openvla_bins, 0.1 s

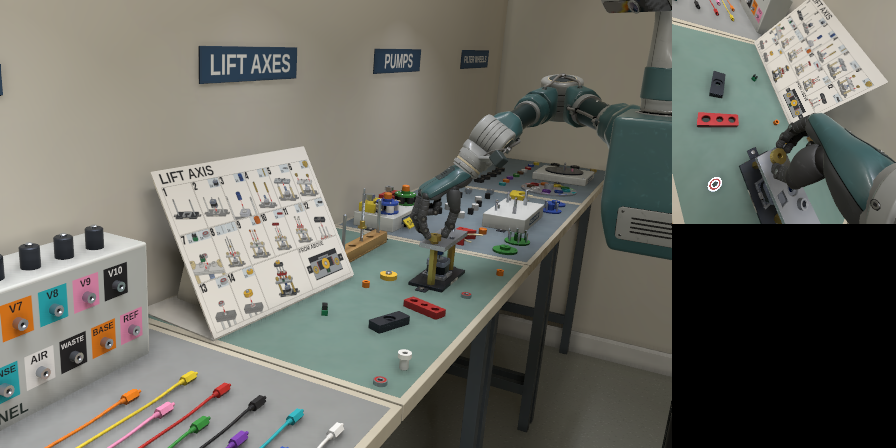R 206 16 1384, -4 96 27, -99 0 -12, 22, tips 15 29 124, 24 66 126, 7 66 125, -10 40 66, -21 39 59. Base. Camera 504, 5 -96 -27

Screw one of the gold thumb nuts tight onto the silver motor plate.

128 129 128 129 111 124 47 128 127 128 128 127 128 128 128 128 128 128 128 128 128 128 128 128 128
